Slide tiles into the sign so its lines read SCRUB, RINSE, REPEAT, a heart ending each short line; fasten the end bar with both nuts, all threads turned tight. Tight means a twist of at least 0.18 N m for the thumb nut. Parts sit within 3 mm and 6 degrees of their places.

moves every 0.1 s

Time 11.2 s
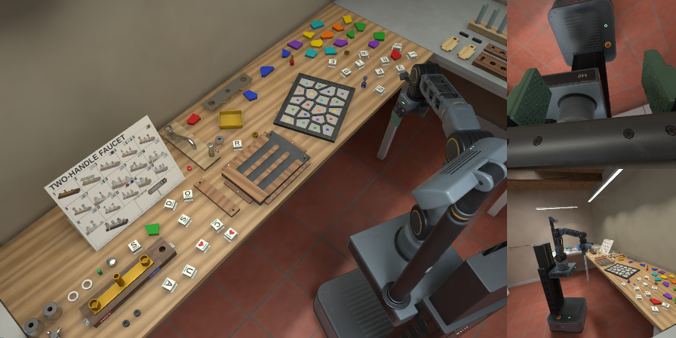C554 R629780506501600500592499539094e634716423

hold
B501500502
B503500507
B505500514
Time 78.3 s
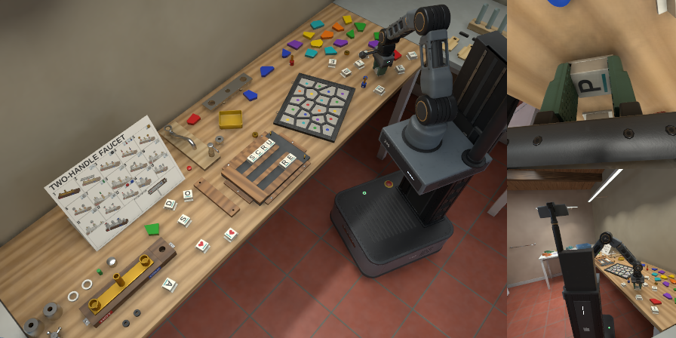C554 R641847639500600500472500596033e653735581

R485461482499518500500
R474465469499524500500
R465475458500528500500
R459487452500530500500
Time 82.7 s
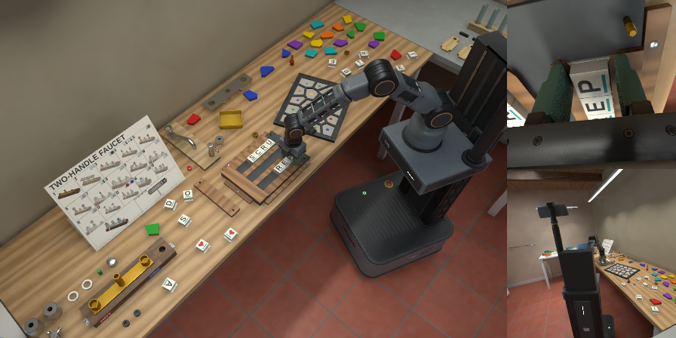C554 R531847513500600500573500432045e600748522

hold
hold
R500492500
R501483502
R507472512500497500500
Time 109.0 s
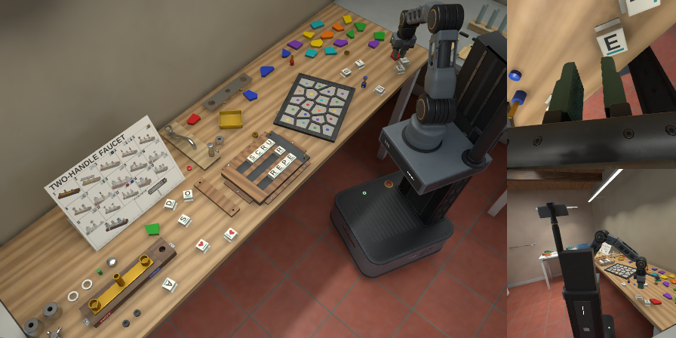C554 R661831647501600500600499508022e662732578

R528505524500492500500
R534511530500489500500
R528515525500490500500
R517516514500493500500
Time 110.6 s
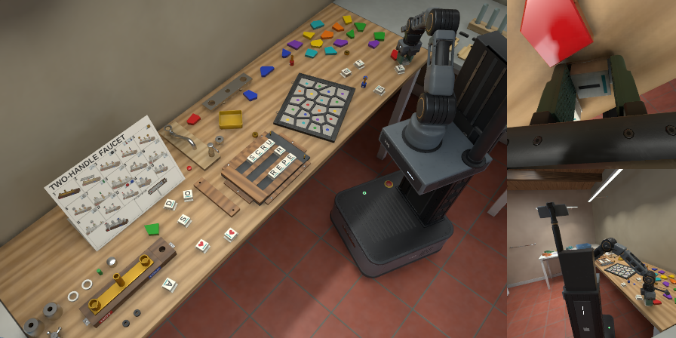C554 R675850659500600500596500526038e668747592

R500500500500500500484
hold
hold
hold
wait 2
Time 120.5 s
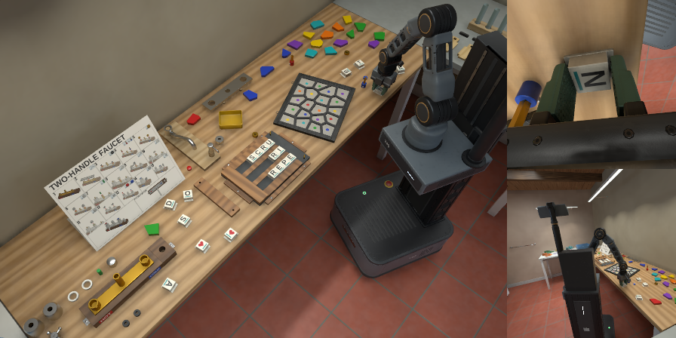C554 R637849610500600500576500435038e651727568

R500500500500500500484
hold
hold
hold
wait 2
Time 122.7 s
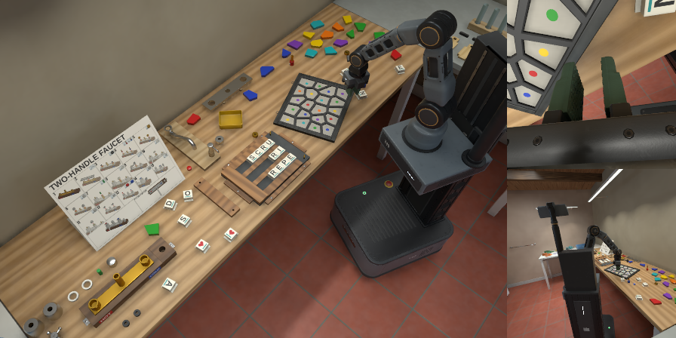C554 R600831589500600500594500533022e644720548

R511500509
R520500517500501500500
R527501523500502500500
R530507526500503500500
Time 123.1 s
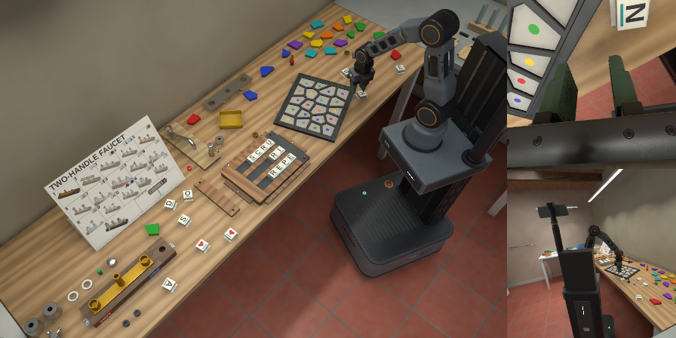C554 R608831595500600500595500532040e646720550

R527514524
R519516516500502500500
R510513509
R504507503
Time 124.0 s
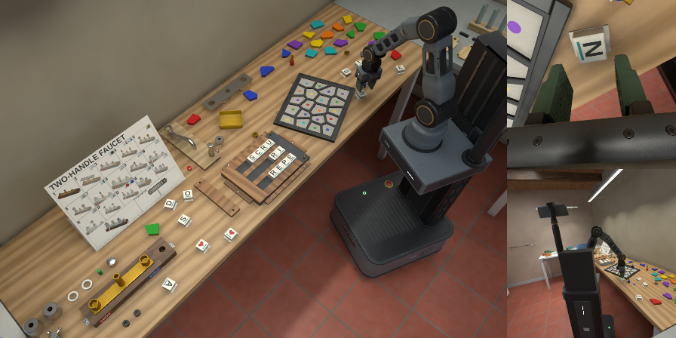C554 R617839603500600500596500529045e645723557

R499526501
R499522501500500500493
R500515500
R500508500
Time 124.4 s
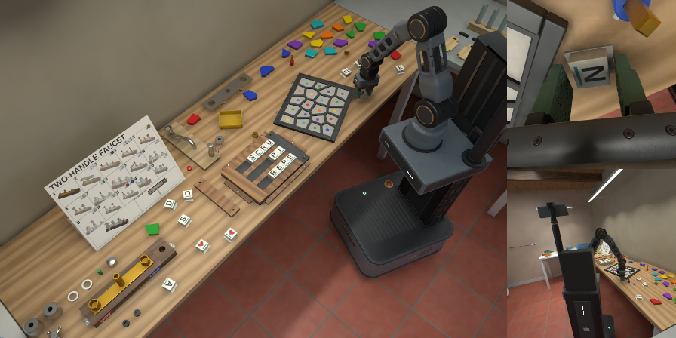C554 R616848603500600500596500529045e641727564

R500503500
hold
hold
R500499500500500500484
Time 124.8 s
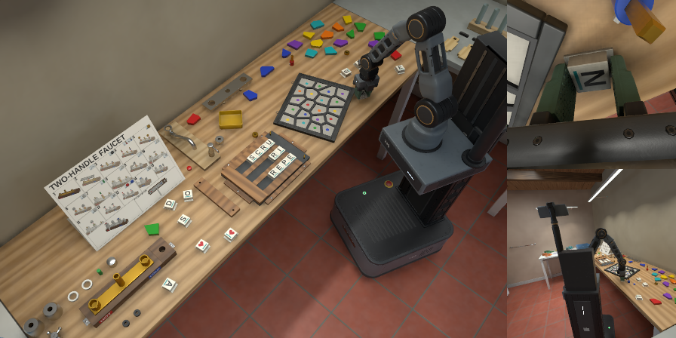C554 R616849603500600500596500529038e641727565

hold
R500500500
hold
hold
hold
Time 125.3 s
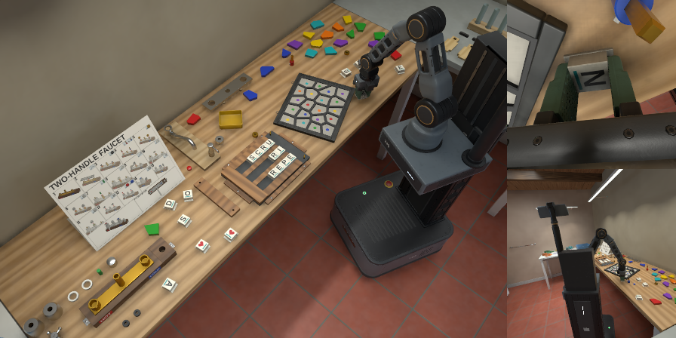C554 R616849603500600500596500529033e641727565

R500492500
R499483499500498500500
R492470493500490500500
R483462485500481500500
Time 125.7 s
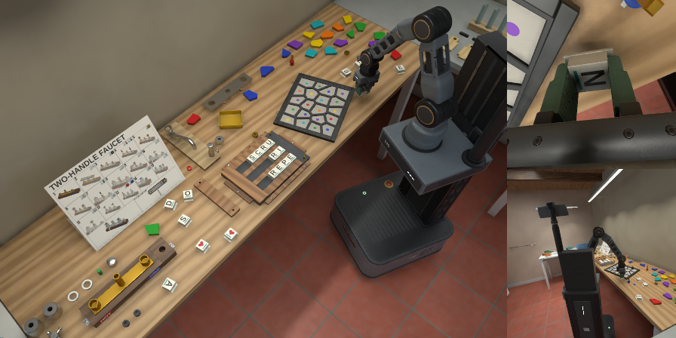C554 R614840601500600500592500538033e643724559

R470465474500474500500
R460476465500470500500
R453488461500468500500
R450495459500468500500
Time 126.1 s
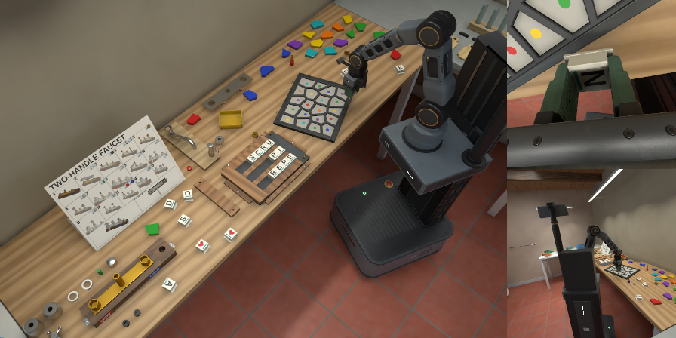C554 R599831589500600501572499570033e643720548

R450500457499467500500
R449501457499467501500
R450501458499468501500
R450501458499468500500
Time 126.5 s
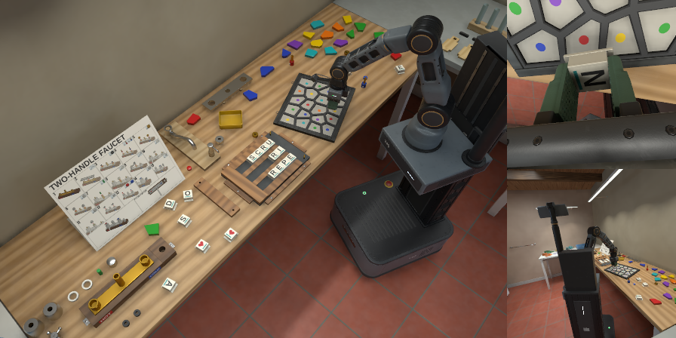C554 R575831569500600500526499597033e634723544

R449501457499468500500
R449501457500467501500
R450501458500468501500
R450501458499468500500
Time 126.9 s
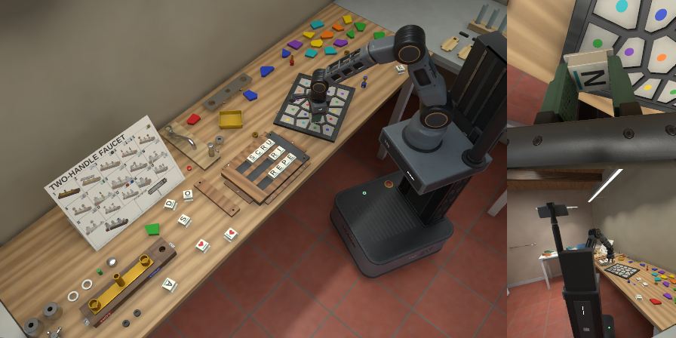C554 R554831552500600501479499598033e622728539

R449502457499468500500
R450504458500468501500
R455512462500469501500
R462521469499472500500
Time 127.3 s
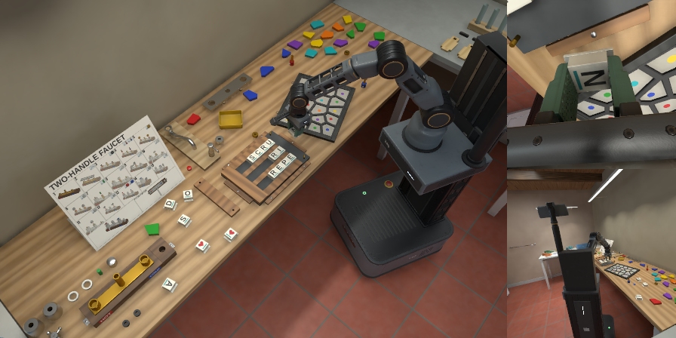C554 R536832537500600501442500582033e609738533

R474523479499480500500
R486518489500488501500
R494510496500494501500
R498504499
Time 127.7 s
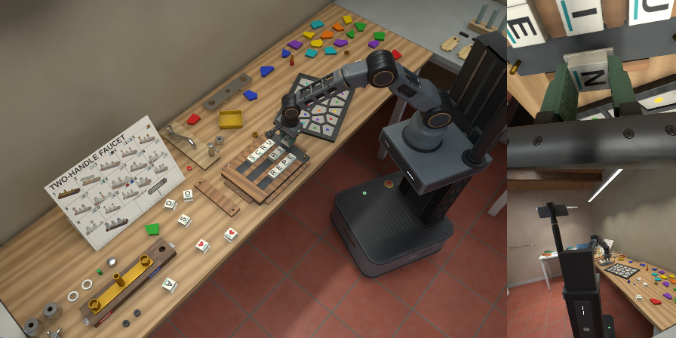C554 R529840531500600500426500567033e602745530

hold
hold
R499510499
R499519499
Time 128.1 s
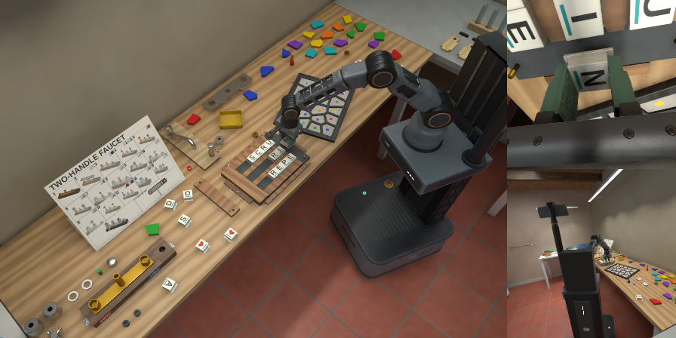C554 R529842531500600500426500568033e601746530

R499520499
R499513499
R498507497
R495503494
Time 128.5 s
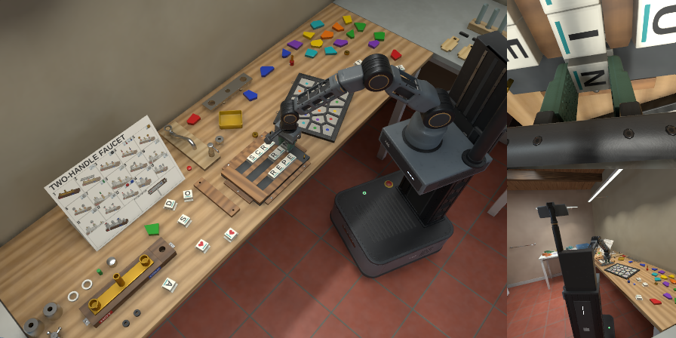C554 R528847530500600500426500567033e599749530

R490502489
R486501484
R485501483
R487500485500500499512
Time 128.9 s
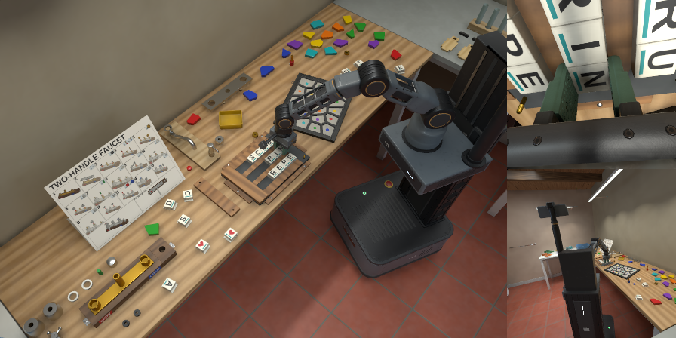C554 R523847525500600500426500567033e596754527

R492500491
hold
hold
hold
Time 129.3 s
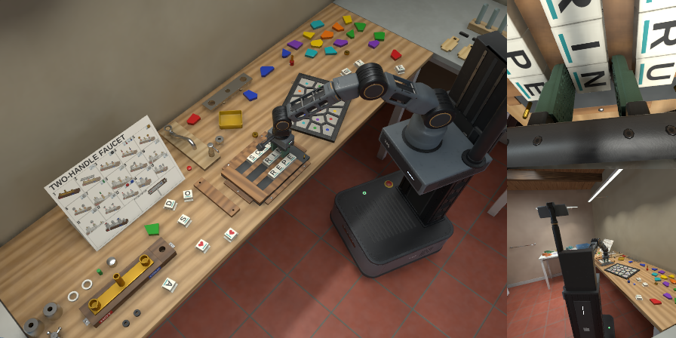C554 R521847523501600500426501568041e595756526

hold
hold
hold
R500492500
R501483502500502500500
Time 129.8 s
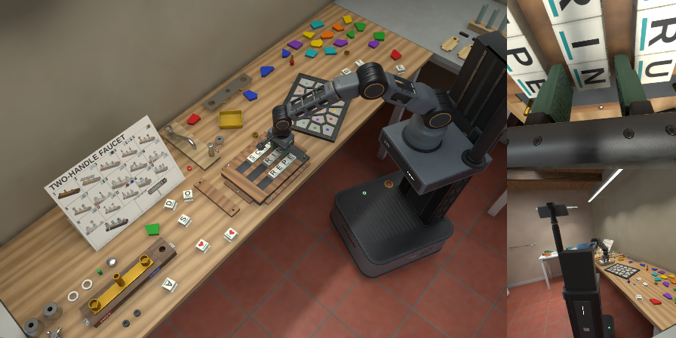C554 R521845523501600500426500568045e595755526

R507472511500508500500
R516468523500514500500
R525475537500519500500
R532487547500521500500
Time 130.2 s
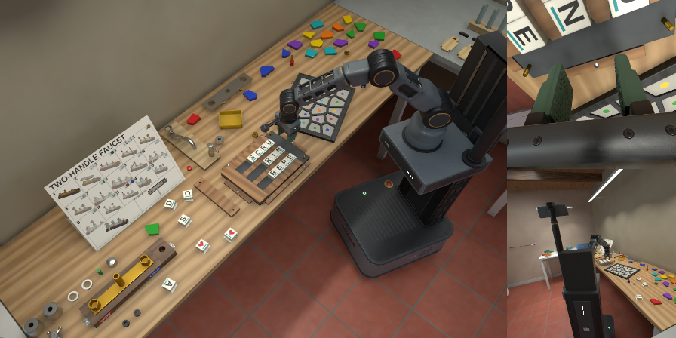C554 R529834534500600500443500582045e602745530

R535496553500522500500
R536498554501522500500
R537500553501522500500
R536500553500522500500
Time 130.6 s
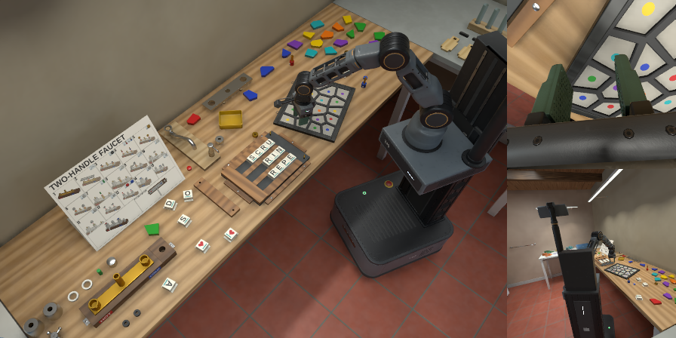C554 R542833554500600500468500595045e612736540

R536500554500522499500
R536500554500522499500
R536501553501522500500
R535500553501522500500
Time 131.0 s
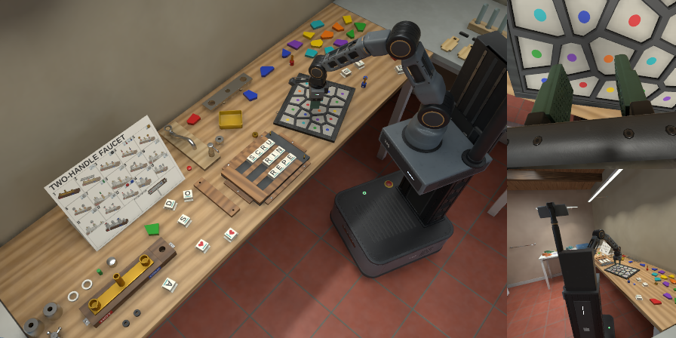C554 R560834579500600500505500600045e620731549

R535500553500522500500
R535500553500522499500
R536500554500522499500
R535500554501522500500
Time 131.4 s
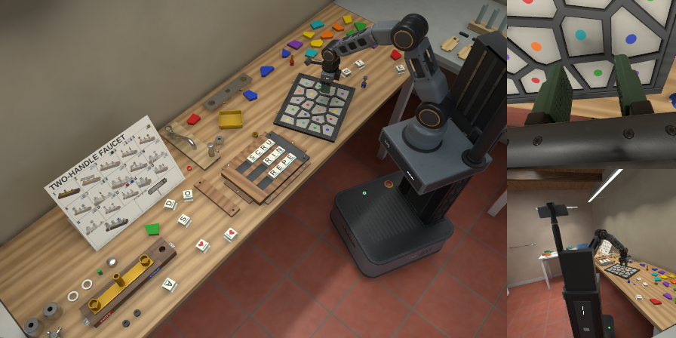C554 R576833601500600500536500593045e627730558

R535500554501522500500
R535500554500522500500
R535500554500522500500
R535500554500522500500
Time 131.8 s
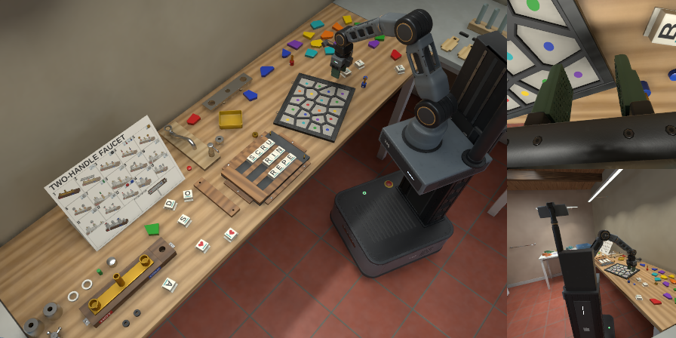C554 R589833621499600500561501579045e632733568

R533503550500520499500
R529505545501519499500
R520509531501514499500
R511510517501508500500
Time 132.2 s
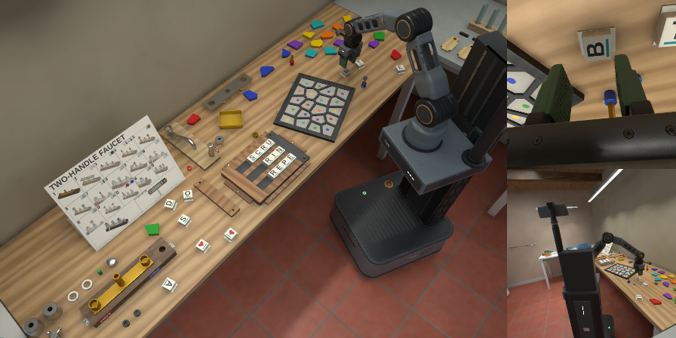C554 R603836640500600500581500559045e636738577

R504508506500504500500
hold
hold
hold
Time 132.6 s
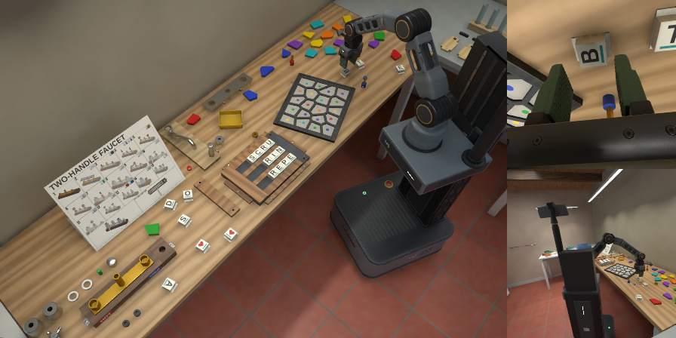C554 R603838641500600500582500557045e636739579

hold
R499511500
R500522500501501500500
R500526500500502500500
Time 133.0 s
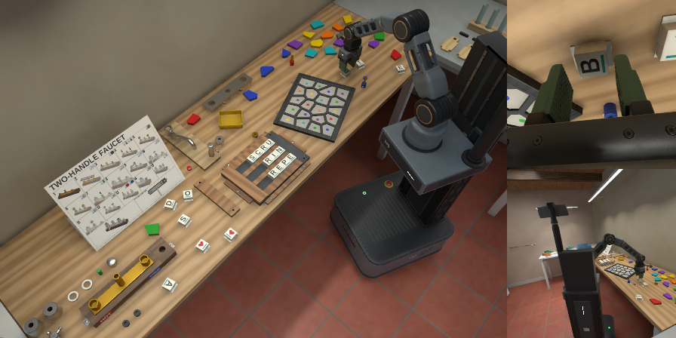C554 R603843641500600500583500556045e635741581

R500523500500502500493
R500515501
R500508500
R500503500
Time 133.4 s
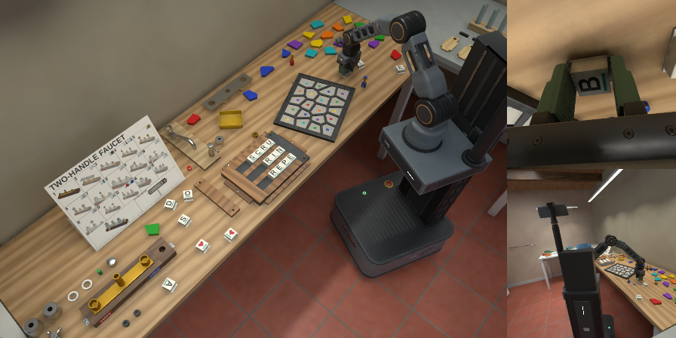C554 R603849641500600500583500555038e634744583

hold
hold
R500499500500500500484
hold
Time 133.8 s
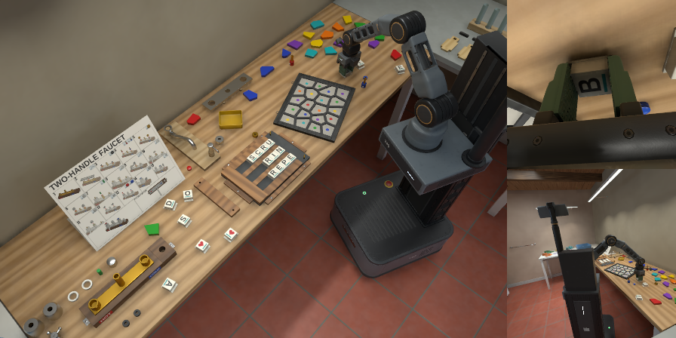C554 R603849641500600500583500555033e634744583

hold
hold
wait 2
R500492500
R499483498
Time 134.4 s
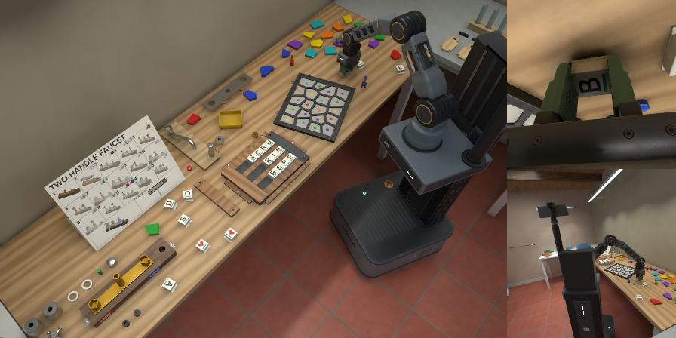C554 R603847641500600500583500555033e634744583

R493469491500505500500
R485461481500511500500
R473464467500515500500
R464476456499517500500
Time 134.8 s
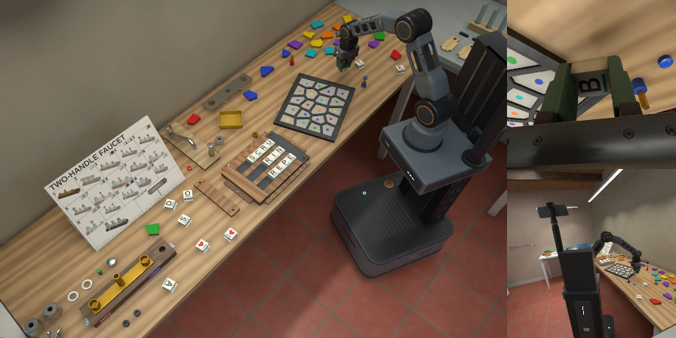C554 R594833631500600501591500541033e634736574

R459488450499518500500
R458496448499519500500
R457500447500519500500
R457501447500518500500
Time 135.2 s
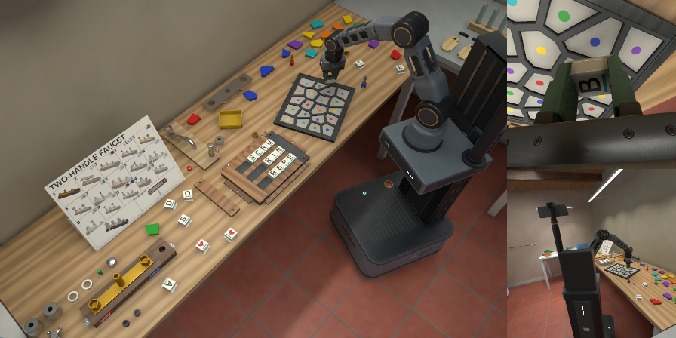C554 R578831612501600501598499517033e628732563

R457500448499518501500
R457500448499518501500
R456500447499518500500
R457501447499518500500
